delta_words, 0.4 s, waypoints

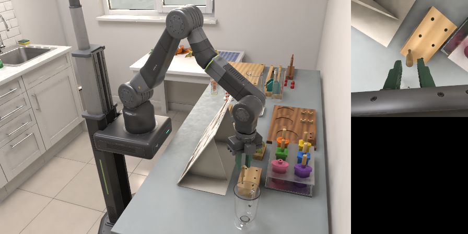R 199 707 861, 0 100 0, 95 0 33, 27. Base. Camera 1685, -3 50 87, 100 6 0

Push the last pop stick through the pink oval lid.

R down 24 tipaway 0 B500500500
